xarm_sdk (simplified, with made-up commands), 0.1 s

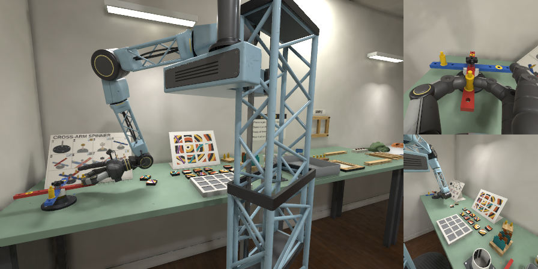R 603 397 89, 26 94 -22, 96 -26 -1, 11, tips 0 -20 158, 30 93 177, 0 14 160, -30 93 176. Base. Camera -340 553 392, 72 -68 -12, -69 -73 0
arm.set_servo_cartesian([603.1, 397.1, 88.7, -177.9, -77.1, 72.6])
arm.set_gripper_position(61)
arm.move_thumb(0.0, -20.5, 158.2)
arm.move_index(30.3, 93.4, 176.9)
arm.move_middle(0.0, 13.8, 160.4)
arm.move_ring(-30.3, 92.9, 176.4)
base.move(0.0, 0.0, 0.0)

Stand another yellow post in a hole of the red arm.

arm.set_servo_cartesian([603.3, 397.4, 85.9, -178.0, -77.1, 72.7])
arm.set_gripper_position(57)
arm.move_thumb(0.0, -21.4, 158.2)
arm.move_index(30.3, 92.7, 177.8)
arm.move_ring(-30.3, 92.5, 177.1)
base.move(-0.1, 0.0, 0.0)
